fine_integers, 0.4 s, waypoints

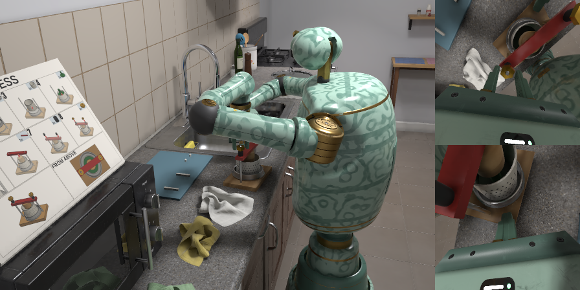R 350 -128 35, -16 55 -82, 96 28 0, 0. L 331 28 163, 1 0 -100, -91 -42 -1, 33. Base. Camera 59 1314 726, 24 -89 -39, -97 -25 -4
35040,-12761,3547,-15675,-20796,-4958,0,33079,2773,16320,-26384,16896,-92,3343,0,0,0

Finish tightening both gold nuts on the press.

34982,-12761,2911,-15703,-20828,-4854,11,33168,2788,16278,-26390,16894,-80,2236,-18,2,-1
